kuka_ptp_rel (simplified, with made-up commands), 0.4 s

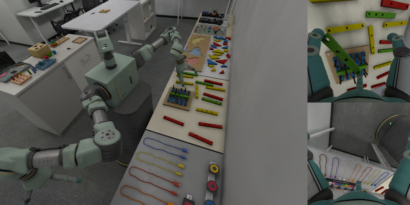R joints 105 24 66 111 26 126 -94, 165 -587 197, 0 0 -100, 0 100 0, 142, tips 0 -108 127, 96 55 129, -96 55 129. L joints 123 74 -110 140 -135 116 61, 369 373 124, 28 21 -94, 75 56 35, 142, tips 0 80 146, 81 -41 141, -80 -40 142. Torso joints 249. Base. Camera 621 -488 838, -36 55 -75, 87 49 -5

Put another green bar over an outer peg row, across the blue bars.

R: PTP_REL {A1 0.08, A2 -0.02, A3 -0.06, A4 -0.06, A5 -0.09, A6 0.03, A7 0.03}
L: PTP_REL {A1 1.83, A2 0.51, A3 -1.92, A4 -0.76, A5 4.50, A6 -8.25, A7 -12.64}
